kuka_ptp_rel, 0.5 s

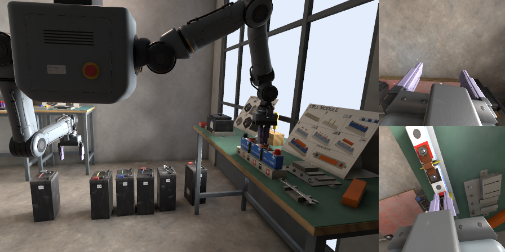R joints 13 123 -67 103 -35 21 91, 178 -686 936, 0 0 -100, -1 -100 0, 12. L joints 4 1 0 97 5 -100 -5, 454 259 751, 0 0 -100, 0 -100 0, 94. Torso joints 419. Base. Camera -770 -295 1175, 98 -7 -19, -6 -100 3

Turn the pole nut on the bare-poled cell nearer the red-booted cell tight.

R: PTP_REL {A1 11.93, A2 -2.87, A3 -4.04, A4 -2.38, A5 -9.29, A6 -1.76, A7 58.75}
R: GRIP(0.0)
L: PTP_REL {A1 0.02, A2 -0.02, A3 -0.02, A4 -0.10, A5 0.00, A6 0.08, A7 0.01}
